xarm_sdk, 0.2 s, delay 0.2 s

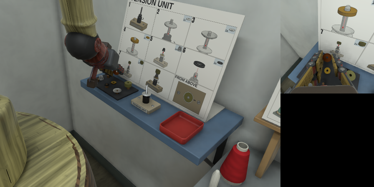R 581 161 50, 76 22 -61, 27 -96 -1, 26. Base. Camera -24 -294 409, 74 43 -51, 52 -85 5
arm.set_servo_cartesian([581.4, 161.1, 50.4, -179.3, -52.4, 15.2])
arm.set_gripper_position(166)
base.move(0.0, 0.0, 0.0)

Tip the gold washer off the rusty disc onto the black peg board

arm.set_servo_cartesian([566.7, 135.9, 122.5, -179.1, -46.1, 13.1])
arm.set_gripper_position(142)
base.move(-0.1, -0.1, 0.0)
